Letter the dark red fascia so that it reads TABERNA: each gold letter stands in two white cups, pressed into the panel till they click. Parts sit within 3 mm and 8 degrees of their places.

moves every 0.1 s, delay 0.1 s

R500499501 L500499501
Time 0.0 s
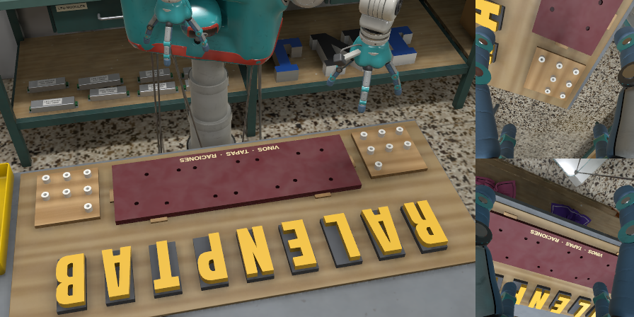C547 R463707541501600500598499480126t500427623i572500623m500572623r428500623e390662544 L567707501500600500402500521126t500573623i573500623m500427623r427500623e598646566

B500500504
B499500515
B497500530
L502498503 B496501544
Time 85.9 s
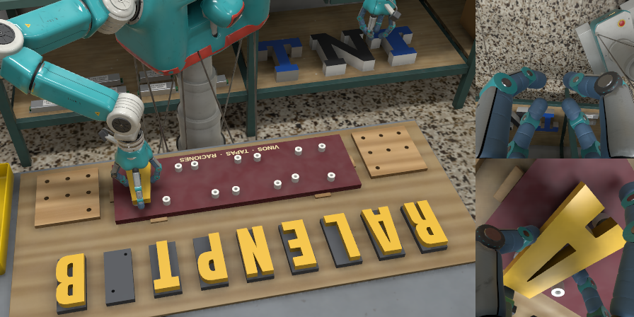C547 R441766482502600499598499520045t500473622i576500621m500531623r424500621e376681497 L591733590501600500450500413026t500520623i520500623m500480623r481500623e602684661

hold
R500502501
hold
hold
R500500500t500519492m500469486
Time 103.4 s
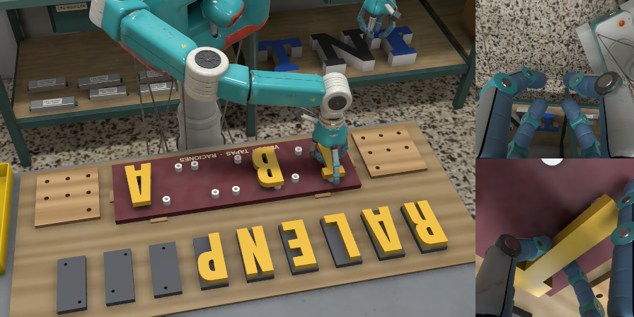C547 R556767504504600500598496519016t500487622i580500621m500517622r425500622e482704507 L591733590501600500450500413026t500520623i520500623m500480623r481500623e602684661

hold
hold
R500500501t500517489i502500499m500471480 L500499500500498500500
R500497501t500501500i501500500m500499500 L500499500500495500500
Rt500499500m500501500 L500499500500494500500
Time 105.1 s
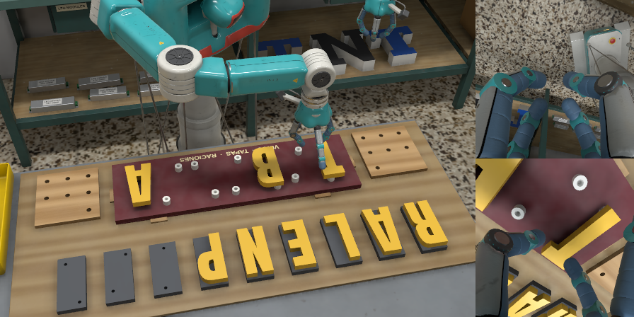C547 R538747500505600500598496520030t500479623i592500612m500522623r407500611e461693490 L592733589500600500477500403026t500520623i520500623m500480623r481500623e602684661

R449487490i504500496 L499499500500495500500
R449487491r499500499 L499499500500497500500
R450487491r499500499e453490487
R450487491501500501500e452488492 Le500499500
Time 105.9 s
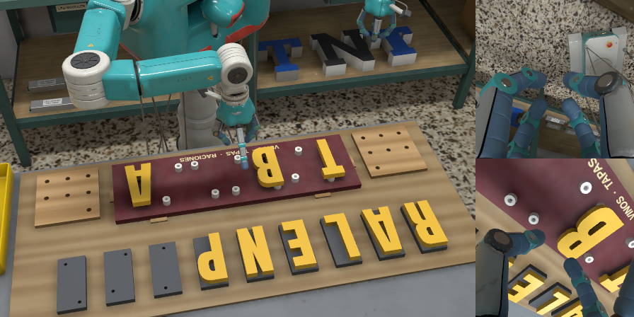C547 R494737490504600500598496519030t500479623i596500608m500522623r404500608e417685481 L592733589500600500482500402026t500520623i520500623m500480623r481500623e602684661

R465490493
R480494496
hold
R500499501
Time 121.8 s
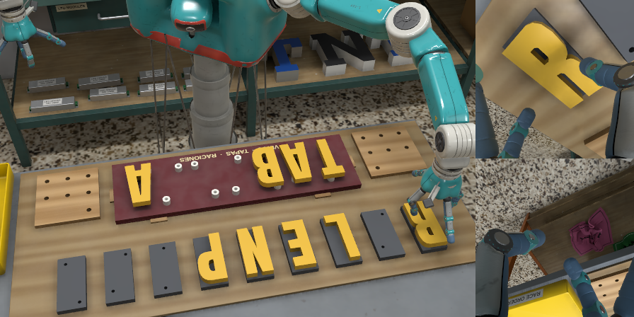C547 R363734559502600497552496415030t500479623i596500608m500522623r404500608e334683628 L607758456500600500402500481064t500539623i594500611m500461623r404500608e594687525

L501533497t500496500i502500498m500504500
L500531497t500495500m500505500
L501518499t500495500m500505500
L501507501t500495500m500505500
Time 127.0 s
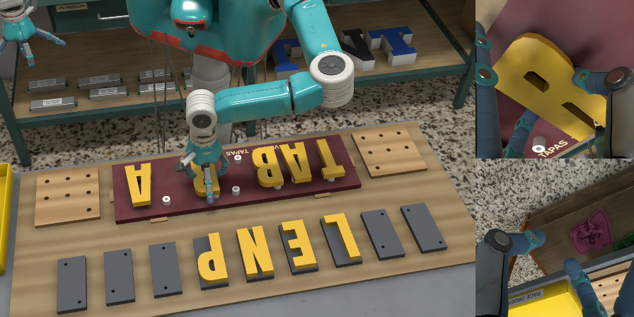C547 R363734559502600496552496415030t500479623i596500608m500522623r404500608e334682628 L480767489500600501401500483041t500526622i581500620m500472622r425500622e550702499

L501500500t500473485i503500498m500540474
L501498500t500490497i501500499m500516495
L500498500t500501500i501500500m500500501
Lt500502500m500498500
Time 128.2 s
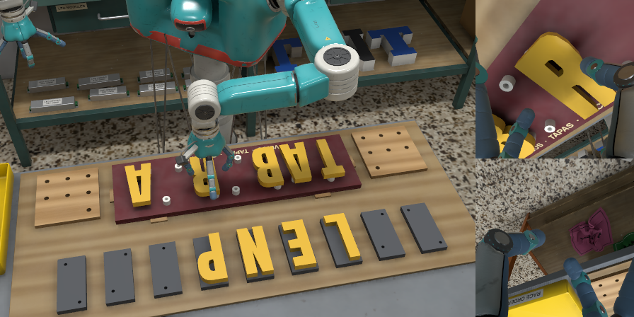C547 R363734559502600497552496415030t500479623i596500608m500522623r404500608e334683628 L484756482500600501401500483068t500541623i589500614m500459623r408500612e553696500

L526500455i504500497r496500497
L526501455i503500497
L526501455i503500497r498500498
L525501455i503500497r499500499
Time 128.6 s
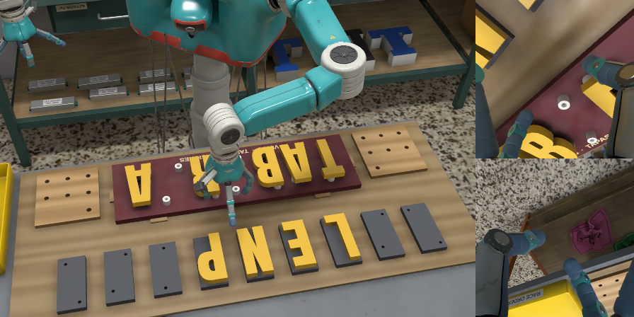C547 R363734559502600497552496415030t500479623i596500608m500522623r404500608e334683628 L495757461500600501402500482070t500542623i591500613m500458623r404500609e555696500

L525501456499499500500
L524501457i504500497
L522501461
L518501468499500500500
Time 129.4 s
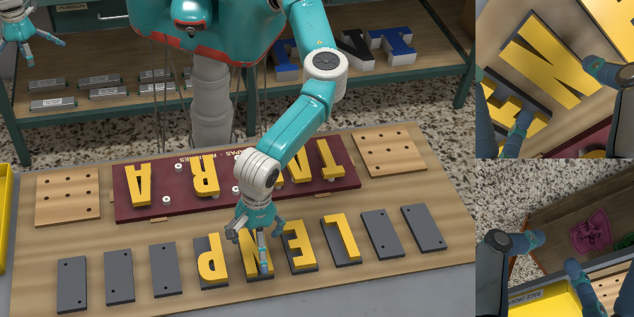C547 R363734559502600497552496415030t500479623i596500608m500522623r404500608e334683628 L508758437500600500402500482070t500542623i594500611m500458623r404500609e546698499

L501501500
L500515500
L500529500t500496500i503500497m500504500
L500528500t500495500m500505500
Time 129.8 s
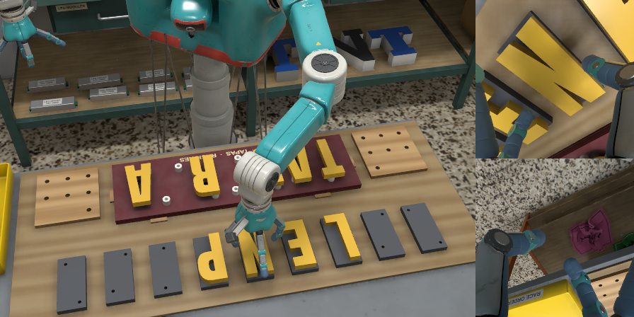C547 R363734559502600497552496415030t500479623i596500608m500522623r404500608e334683628 L508765437500600500402500481069t500541623i593500612m500459623r404500609e545702499

L500518500t500495500m500505500
L500508501t500495500m500505500
L501501501t500495500m500505500
Lt500494500m500505500
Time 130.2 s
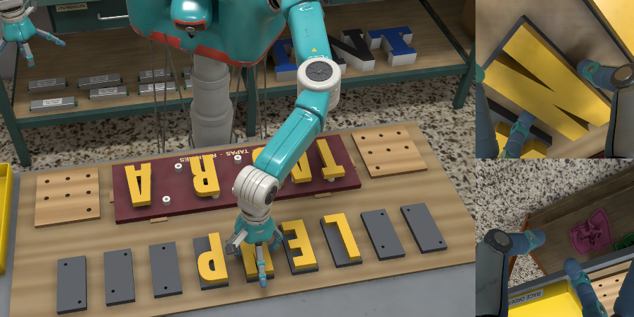C547 R363734559502600497552496415030t500479623i596500608m500522623r404500608e334683628 L508770437500600500402500482057t500535623i593500612m500464623r404500609e543705499

Lt500499500m500501500
Lt500484495i502500498m500522493r502500502
Lt500470485i499500500m500541478r505500504
Lt500461476i497500502m500550463
L500496501t500463477i496500503r505500504
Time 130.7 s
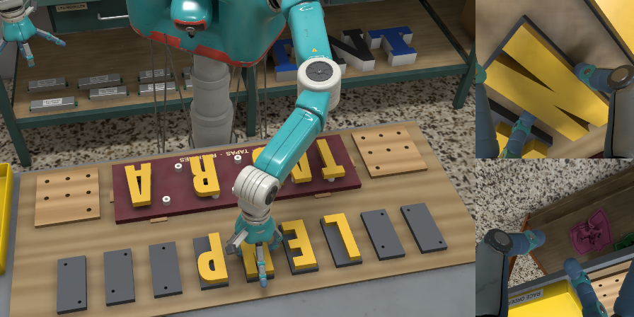C547 R363734559502600497552496415030t500479623i596500608m500522623r404500608e334683628 L508771437500600500402500481051t500531623i589500614m500466623r408500612e543705499

L500488501t500463477i497500502m500550463r505500504
L500479501r505500504
L499471503t500464478i499500500r506500504
L494467507r506500504
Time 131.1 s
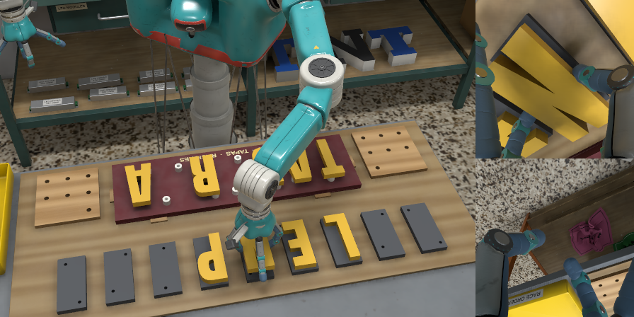C547 R363734559502600497552496415030t500479623i596500608m500522623r404500608e334683628 L508763437500600500402500481051t500531622i583500619m500466623r413500616e545701499

L482473518
L470484531m500551462r504500502
L464492537
L462496538500499500500
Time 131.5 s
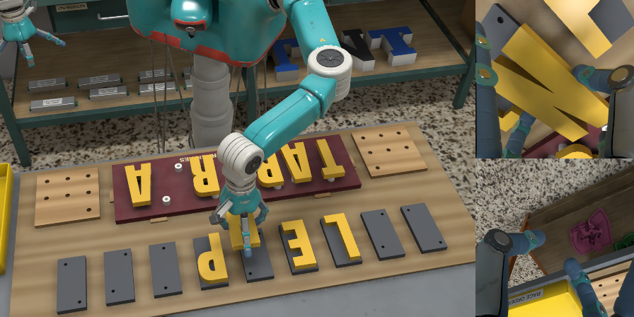C547 R363734559502600497552496415030t500479623i596500608m500522623r404500608e334683628 L496755448500600500402500482051t500531622i581500620m500466623r419500619e548697499

L462499539r504500502
L462499539500500500500
L462499539
L462499538
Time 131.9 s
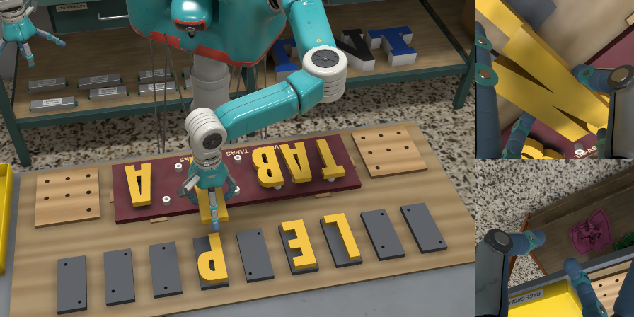C547 R363734559502600497552496415030t500479623i596500608m500522623r404500608e334683628 L479756465500600500402500481051t500531622i581500620m500466623r422500621e543697498

L462500539r502500501
L463500538
L467500534
L473499528e479499500
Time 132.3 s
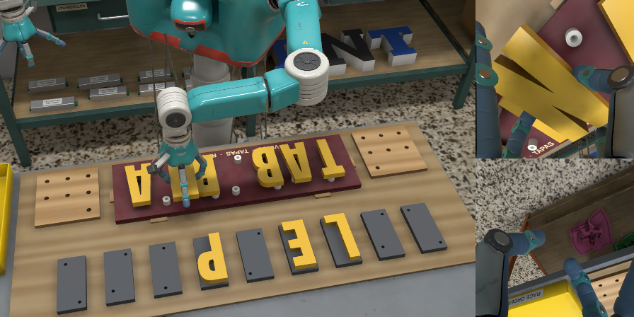C547 R363734559502600497552496415030t500479623i596500608m500522623r404500608e334683628 L463756481500600500402500481051t500531622i581500620m500466623r423500622e533698498

L485498516
hold
hold
L501499500
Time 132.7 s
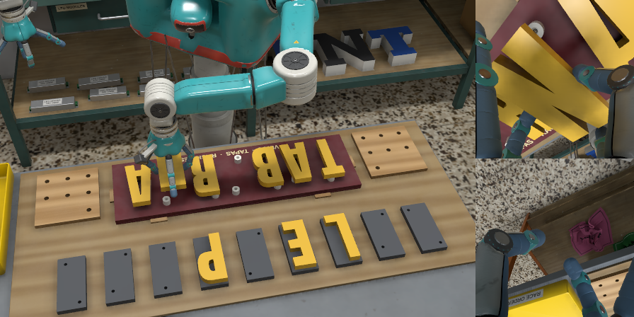C547 R363734559502600497552496415030t500479623i596500608m500522623r404500608e334683628 L459756485500600500402500481051t500531622i581500620m500466623r424500622e530698498

hold
L500498501
L501504501
L500514502500501499500
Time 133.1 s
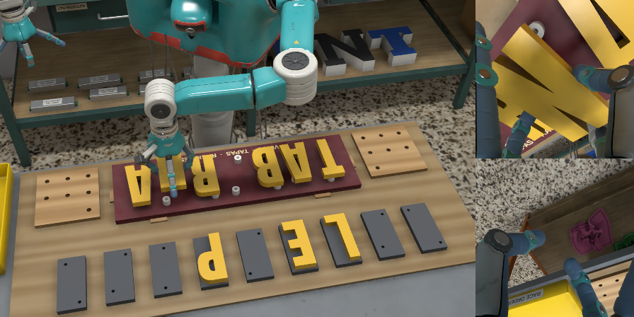C547 R363734559502600497552496415030t500479623i596500608m500522623r404500608e334683628 L459757485500600500402500481051t500531622i581500620m500466623r424500622e530698498

L500517502
L500512502
L501507501
L501505501
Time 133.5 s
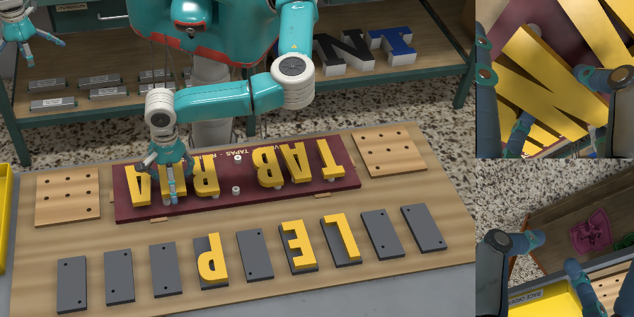C547 R363734559502600497552496415030t500479623i596500608m500522623r404500608e334683628 L459764486501600500402501482051t500531622i581500620m500466623r424500622e529702498

L500506501
L500507501
L501505500
hold
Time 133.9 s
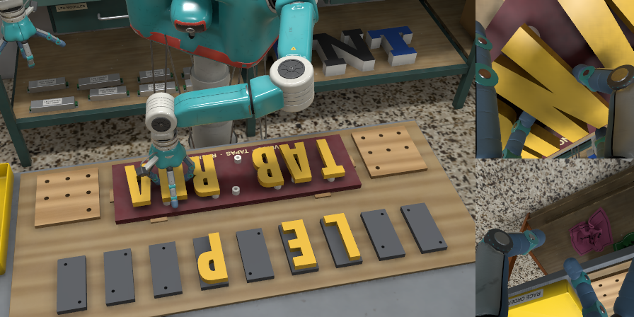C547 R363734559502600497552496415030t500479623i596500608m500522623r404500608e334683628 L459767486501600500402501482051t500530622i581500620m500466623r424500622e529703498

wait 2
L500500501t500480492i502500499m500531487
L500498501t500501500i501500500m500501500
Lt500502500m500499500
L500498501t500503500m500498500
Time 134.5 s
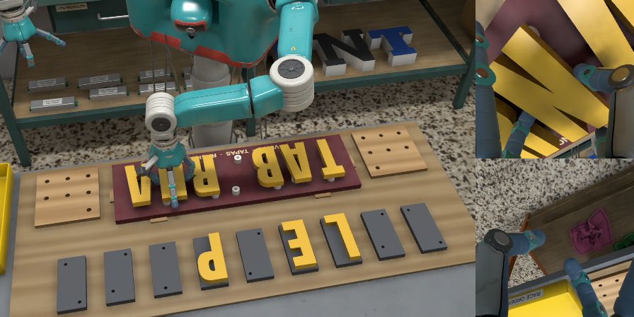C547 R363734559502600497552496415030t500479623i596500608m500522623r404500608e334683628 L459766486501600500402501482055t500533622i581500620m500464623r424500622e529703498

Lt500503500m500498500
L500497501t500505500i504500497m500497500r494500497
L500489501t500505501i509500494m500497500r488500493
L502479500t500501501i515500489m500501500r481500487
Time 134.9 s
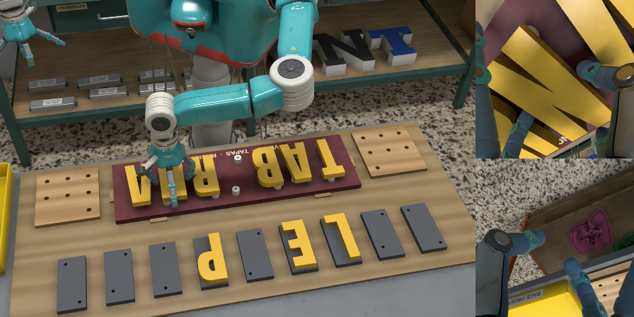C547 R363734559502600497552496415030t500479623i596500608m500522623r404500608e334683628 L459765486501600500402501482063t500537623i584500618m500461623r419500619e529702498

L509474496t500494500i511500492m500509499r486500490
L517475490t500498500i507500494m500503500r490500492
L531485482t500491498i502500498m500512497r498500498
L542494475t500502500i502500498m500498500r498500498
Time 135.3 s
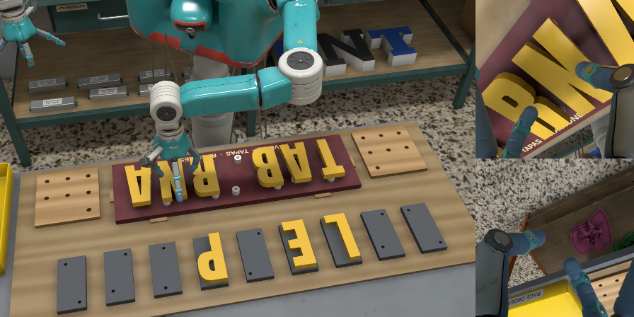C547 R363734559502600497552496415030t500479623i596500608m500522623r404500608e334683628 L466756481501600500402501482053t500534623i595500610m500467622r405500609e536697498

L547499473
L548500473
L548500472m500497501
L547500472
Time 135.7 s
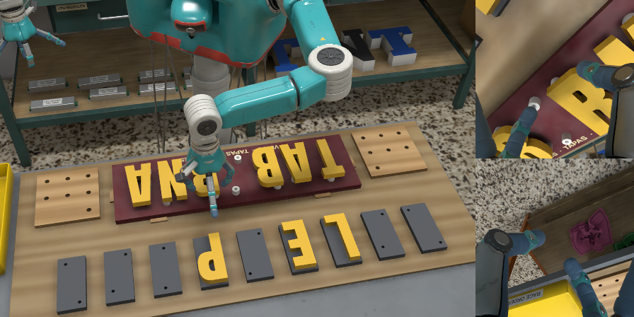C547 R363734559502600497552496415030t500479623i596500608m500522623r404500608e334683628 L487756469501600500402501482058t500536623i596500609m500464623r404500609e552696499

L547501472500500501500
L547500472
L548500473
L547500473
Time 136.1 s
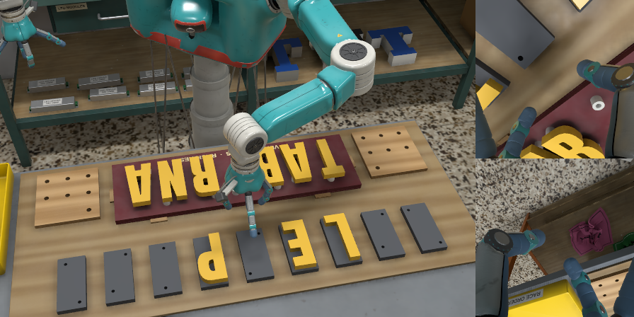C547 R363734559502600497552496415030t500479623i596500608m500522623r404500608e334683628 L508757456500600500402500482059t500536623i596500608m500463623r404500608e563695503

L547501472
L546501473
L541500476
L533499481
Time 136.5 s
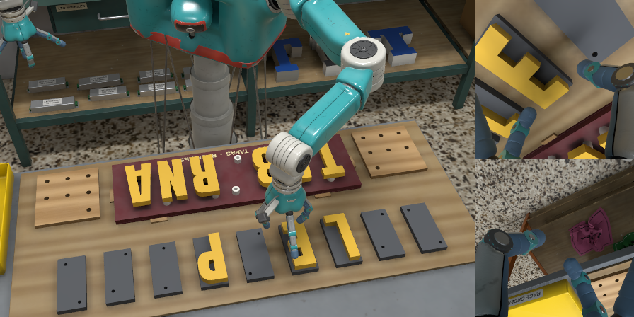C547 R363734559502600497552496415030t500479623i596500608m500522623r404500608e334683628 L528757444500600500402500482059t500536623i596500608m500463623r404500608e567695504

L519499490
L506499497
hold
L500499501
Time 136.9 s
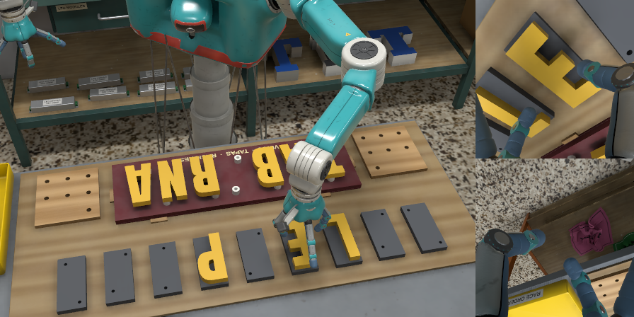C547 R363734559502600497552496415030t500479623i596500608m500522623r404500608e334683628 L533758441500600500402500482059t500536623i596500608m500463623r404500608e567696504

L500502501
L500517501
L500531501499500500500t500496500m500504500
L501529500m500505500
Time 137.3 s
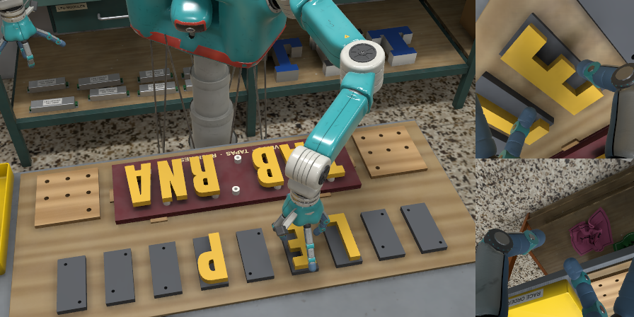C547 R363734559502600497552496415030t500479623i596500608m500522623r404500608e334683628 L533765441500600500402500482058t500535623i596500608m500464623r404500608e566699504

L501519500t500496500m500505500
L500508501t500496500m500505500
Lt500496500m500505500
Lt500496500m500505500
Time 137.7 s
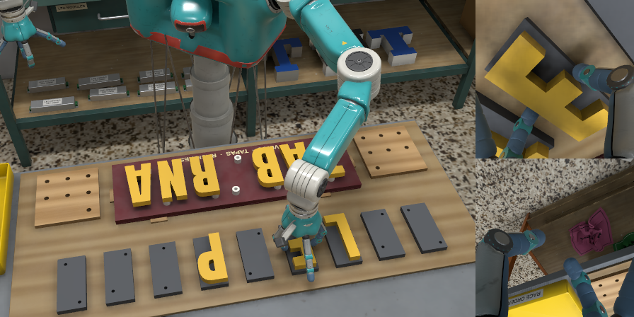C547 R363734559502600497552496415030t500479623i596500608m500522623r404500608e334683628 L533771441500600499402500482047t500530623i596500608m500470623r404500608e565702504

Lt500496500m500501500
Lt500499500m500502499
Lt500486494i498500502m500523490r502500502
Lt500473485i495500504m500541474r504500503
L500497501t500465476m500548461r505500504
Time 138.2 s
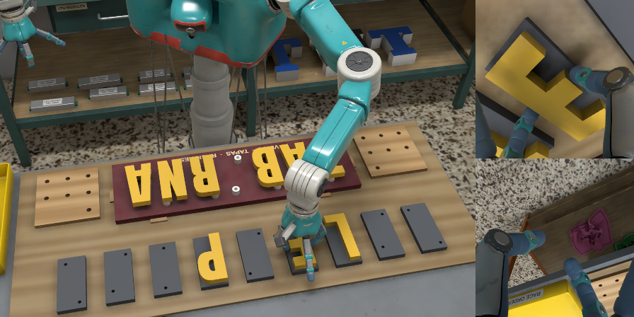C547 R363734559502600497552496415030t500479623i596500608m500522623r404500608e334683628 L533771441500600499402500482041t500527622i596500609m500472623r405500609e565702504

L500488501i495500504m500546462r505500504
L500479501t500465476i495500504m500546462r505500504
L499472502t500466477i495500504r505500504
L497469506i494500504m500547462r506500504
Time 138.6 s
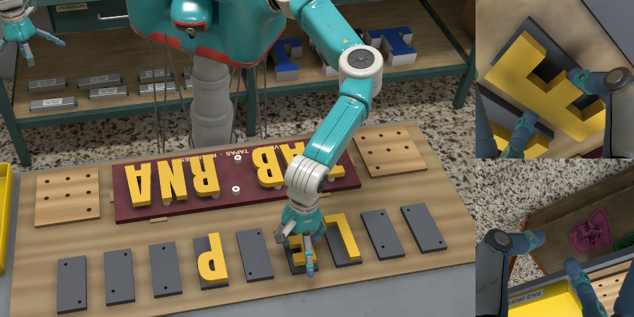C547 R363734559502600497552496415030t500479623i596500608m500522623r404500608e334683628 L533765441500600499402500482039t500525622i589500614m500473622r411500614e567698505

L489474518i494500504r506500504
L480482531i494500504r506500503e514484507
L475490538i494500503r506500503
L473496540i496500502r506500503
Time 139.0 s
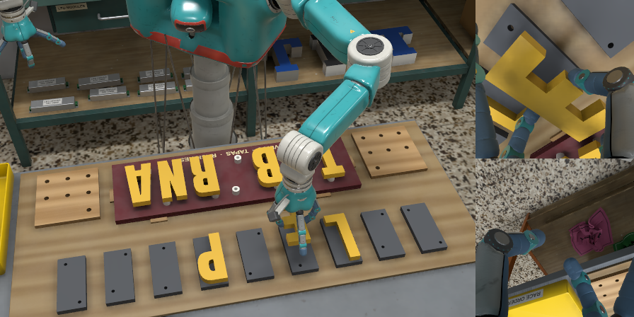C547 R363733559501600497552496415030t500479623i596500608m500522623r404500608e334682628 L526755451500600499402500482039t500526622i583500619m500473622r418500618e572692507

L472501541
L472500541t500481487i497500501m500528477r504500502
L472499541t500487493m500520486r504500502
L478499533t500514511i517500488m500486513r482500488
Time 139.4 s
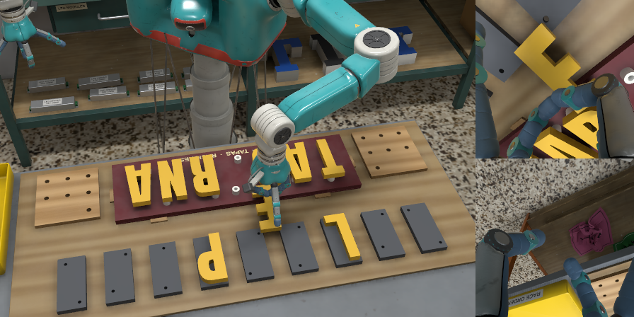C547 R363734559502600497552496415030t500479623i596500608m500522623r404500608e334682628 L514756469500600499402500482000t500506613i578500621m500498611r423500621e573691508

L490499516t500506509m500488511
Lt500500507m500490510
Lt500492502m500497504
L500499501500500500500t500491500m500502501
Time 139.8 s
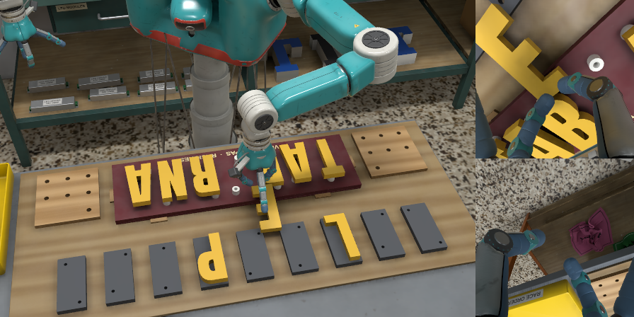C547 R363734559502600497552496415030t500479623i596500608m500522623r404500608e334682628 L509756475500600499402500482009t500511623i594500610m500488623r406500610e573692508

Lt500507499m500494500
Lt500521500m500485500
Lt500528500m500476500
Lt500522500m500479500
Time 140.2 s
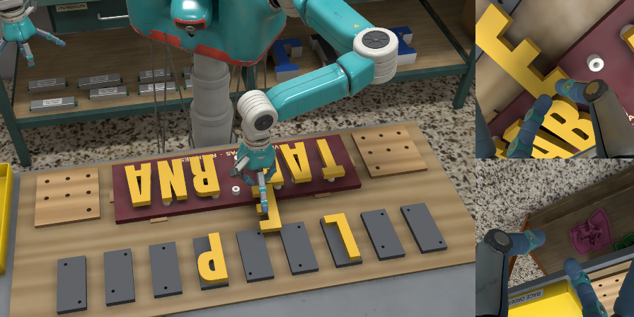C547 R363734559502600497552496415030t500479623i596500608m500522623r404500608e334682628 L509756475500600499402500482024t500519623i596500609m500481623r404500609e573692508

hold
hold
hold
hold
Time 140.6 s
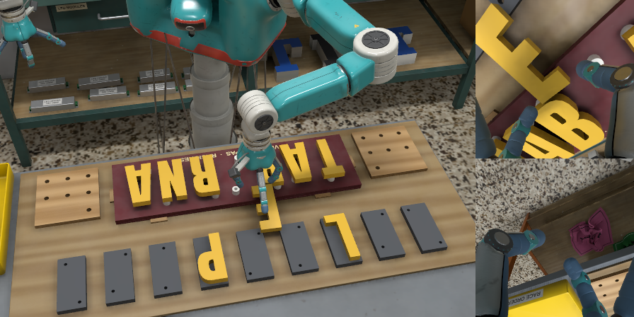C547 R363734559502600497552496415030t500479623i596500608m500522623r404500608e334682628 L509756475500600499402500482058t500536623i596500609m500464623r404500609e573692508

hold
hold
L507499490506501501500
L513499479513502502500
L516499474515502503500
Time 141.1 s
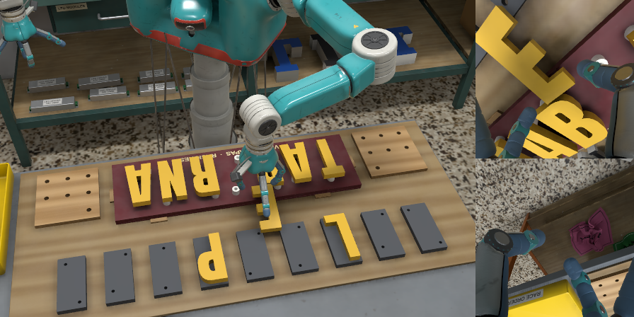C547 R363734559502600496552496415030t500479623i596500608m500522623r404500608e334682628 L512756470499600509401500483059t500536623i596500609m500464623r404500609e571693507

L515499476514502503500
L509499486508501502500
hold
L501498500500500500500
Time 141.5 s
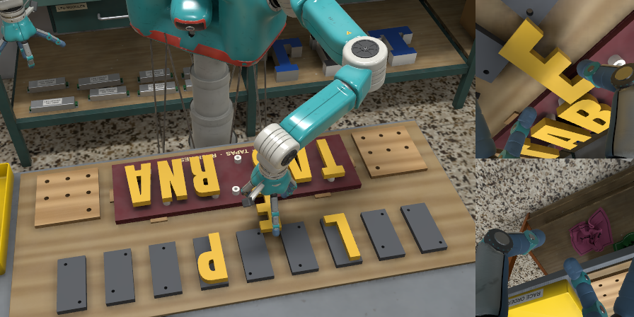C547 R363734559502600497552496415030t500479623i596500608m500522623r404500608e334682628 L516756464496597522401499485059t500536623i596500609m500464623r404500609e567695505

hold
hold
L499516503497500499500
L499532504495500498500t500496500m500504500
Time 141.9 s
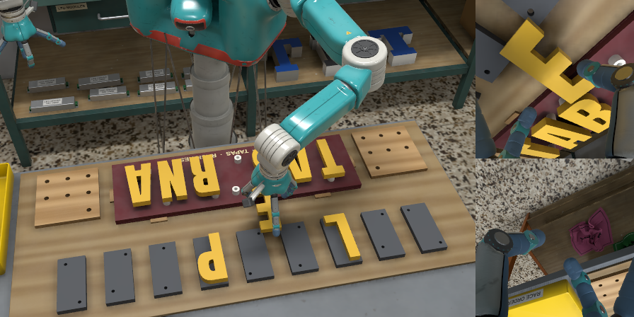C547 R363734559502600497552496415030t500479623i596500608m500522623r404500608e334682628 L516759464497598520401500485059t500536623i596500609m500464623r404500609e567696505

L500530504496500499500t500495500m500505500
L500519503t500495500
L500508502t500495500m500505500
Lt500495500m500505500
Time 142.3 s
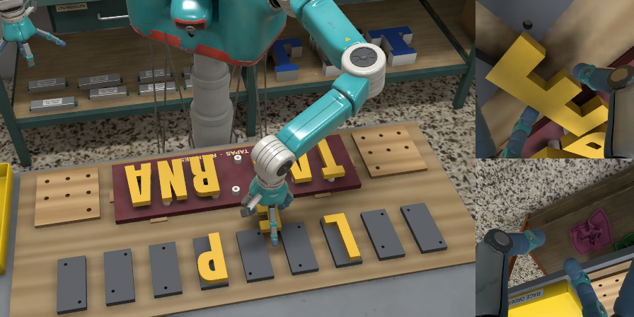C547 R363734559502600497552496415030t500479623i596500608m500522623r404500608e334682628 L515769465498598517401500485048t500530623i596500609m500469623r404500609e567700505

Lt500495500m500505500
Lt500498500m500502500
Lt500486494i498500502m500521491r502500502
Lt500473484i497500503m500539476r504500503
Lt500464475i495500504m500547461r505500504
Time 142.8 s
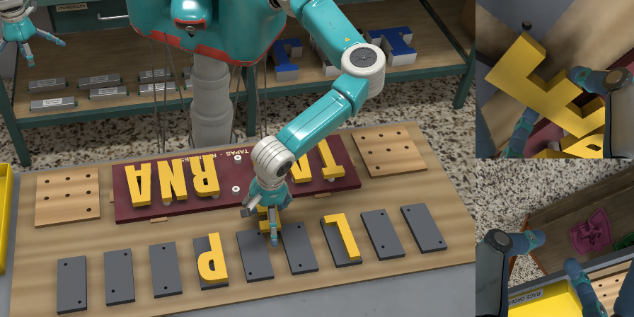C547 R363734559502600497552496415030t500479623i596500608m500522623r404500608e334682628 L515769465497598517401500485041t500527623i595500609m500472623r405500609e567700505

L501497501i495500504m500546462r505500504
L501489501t500466477i495500504m500547462r505500504
L500479501i495500504r505500504
L497472504498499499500i494500504r506500504
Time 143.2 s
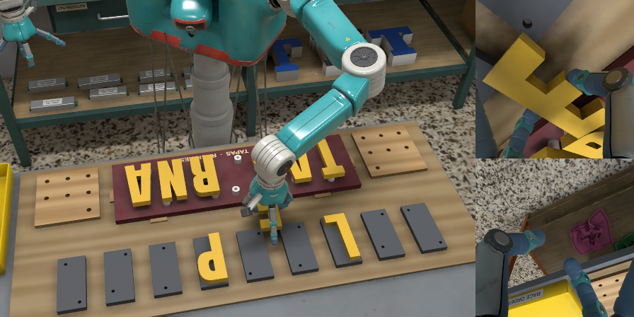C547 R363734559502600497552496415030t500479623i596500608m500522623r404500608e334682628 L516766465497598517401500485039t500525622i590500614m500472622r411500614e568698505

L493471511497499499500i494500504r506500504
L485479524496499499500i494500504r506500503
L478488536496499500500i494500503r506500503
L473495543496499500500i495500503r506500503
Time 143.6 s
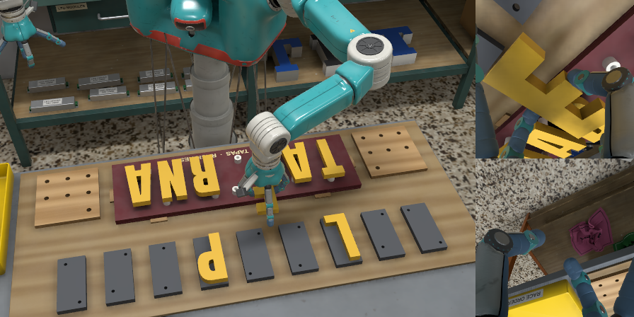C547 R363734559502600497552496415030t500479623i596500608m500522623r404500608e334682628 L511756472499599512401501484039t500525622i583500618m500472622r418500618e571693507

L473499543496499499500
L476501538496499499500t500467478i496500502r504500502
L481501531496499500500
L489500519
